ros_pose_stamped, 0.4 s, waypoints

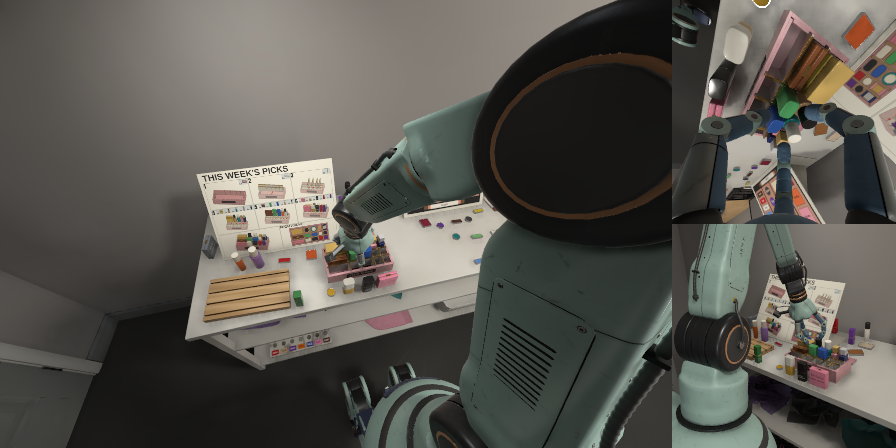R 398 40 129, 24 -15 -96, 97 -1 24, 49, tips 0 -26 146, 31 17 147, -31 18 146. Base. Camera 48 191 693, 62 -16 -77, -25 -97 0
pose: {position: {x: 0.3985, y: 0.0396, z: 0.1286}, orientation: {x: 0.711, y: 0.688, z: 0.036, w: 0.138}}
gripper: {position: 0.0486}
thumb: {thumb_x: 0.0000, thumb_y: -0.0261, thumb_z: 0.1463}
index: {index_x: 0.0309, index_y: 0.0174, index_z: 0.1466}
middle: {middle_x: -0.0306, middle_y: 0.0176, middle_z: 0.1463}
base: {forward: 0.0000, left: 0.0000, turn_left: 0.000}

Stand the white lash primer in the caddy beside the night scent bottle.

pose: {position: {x: 0.4586, y: 0.0191, z: 0.1462}, orientation: {x: 0.693, y: 0.706, z: 0.059, w: 0.131}}
gripper: {position: 0.0397}
thumb: {thumb_x: 0.0000, thumb_y: -0.0258, thumb_z: 0.1464}
index: {index_x: 0.0245, index_y: 0.0142, index_z: 0.1467}
middle: {middle_x: -0.0239, middle_y: 0.0137, middle_z: 0.1463}
